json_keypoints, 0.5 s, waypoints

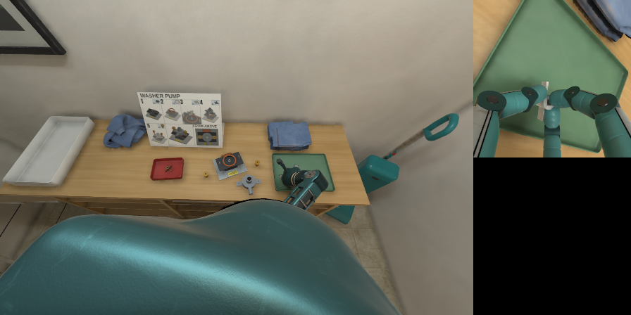R 528 -70 78, 59 -2 -81, 39 -87 30, 8, tips 0 -15 152, 5 3 147, -14 8 152. Base. Camera 91 28 859, 46 21 -87, 41 -91 0
{"arm": {"points": [457.4, -68.0, 174.5, 522.8, -57.9, 73.4, 533.8, -82.4, 81.9], "thumb": [0.0, -15.3, 151.7], "index": [5.0, 2.9, 147.4], "middle": [-13.9, 8.0, 151.5]}, "base": [0.0, 0.0, 0.000]}

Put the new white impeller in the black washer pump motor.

{"arm": {"points": [457.1, -68.1, 199.0, 524.1, -61.5, 99.1, 531.9, -78.9, 105.2], "thumb": [0.0, -5.8, 147.3], "index": [4.9, 1.9, 147.3], "middle": [-2.9, -1.4, 144.5]}}
